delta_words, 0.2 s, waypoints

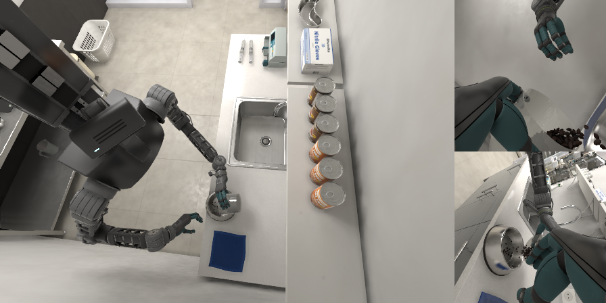R -245 1103 35, 55 81 -19, 39 -5 92, 42, tips 15 18 124, 21 75 125, 4 75 125, -12 76 122. L -86 1133 153, 43 44 -79, 24 78 57, 96, tips 18 14 122, 21 -104 125, 3 -99 125, -13 -97 122. Base. Camera 1281, -7 93 36, 100 7 0

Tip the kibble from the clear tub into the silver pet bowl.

R up 1 open 1t500499500i500500500m500500500r500500500 L left 10 up 1 away 1 tipright 8 close 8t497483505i500511503m501519500r500502500 B500500500
